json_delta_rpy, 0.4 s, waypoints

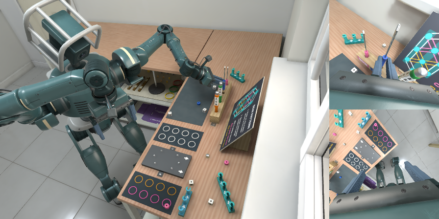R 416 -17 1100, 0 0 -100, 0 -100 0, 110. L 307 584 885, 42 72 -56, 86 -50 0, 12. Base. Camera 955 -133 1638, -63 35 -69, 59 80 -13

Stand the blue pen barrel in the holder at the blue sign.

{"right": {"position": {"x": -0.1, "y": -0.1, "z": 0.3}}, "left": {"position": {"x": -0.4, "y": -0.2, "z": -6.1}, "rotation": {"roll": -0.2, "pitch": 0.1, "yaw": 0.1}, "grip": 0.00}, "base": {"forward": -0.1, "left": 0.0, "turn_left": 0.0}}
